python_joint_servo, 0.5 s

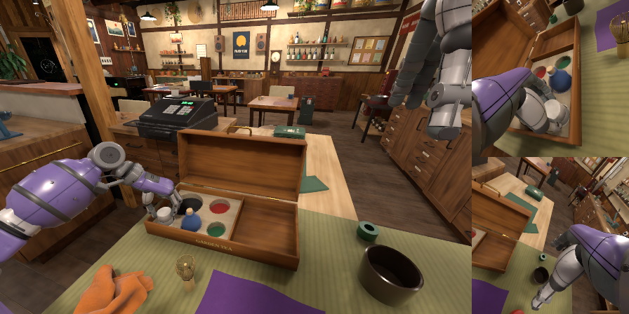R joints 152 23 -63 104 -90 115 -100, 419 -23 429, 0 0 -100, 100 0 0, 96, tips 15 -12 123, 21 106 124, 4 106 125, -13 107 122. L joints 30 63 17 96 91 -82 -47, 442 429 63, 0 0 -100, -69 72 0, 35, tips 15 -20 125, 23 -69 125, 6 -70 125, -10 -43 55. Torso joints 358. Base. Head 29 28. Camera 187 44 466, 78 43 -46, 48 -88 0
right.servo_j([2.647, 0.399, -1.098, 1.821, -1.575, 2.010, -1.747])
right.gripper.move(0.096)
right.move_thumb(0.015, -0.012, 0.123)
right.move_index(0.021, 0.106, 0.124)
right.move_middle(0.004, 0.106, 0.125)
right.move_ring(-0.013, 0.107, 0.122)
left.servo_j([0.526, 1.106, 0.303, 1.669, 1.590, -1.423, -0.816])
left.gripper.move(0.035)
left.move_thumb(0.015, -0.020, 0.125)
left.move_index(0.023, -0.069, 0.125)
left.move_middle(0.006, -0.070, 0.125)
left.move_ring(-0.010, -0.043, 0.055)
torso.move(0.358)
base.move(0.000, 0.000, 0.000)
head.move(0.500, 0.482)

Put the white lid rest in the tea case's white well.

right.servo_j([2.647, 0.398, -1.098, 1.820, -1.576, 2.010, -1.748])
left.servo_j([0.521, 1.096, 0.298, 1.664, 1.582, -1.415, -0.826])
left.gripper.move(0.020)
left.move_thumb(0.016, -0.035, 0.121)
left.move_index(0.022, -0.062, 0.124)
left.move_middle(0.006, -0.062, 0.122)
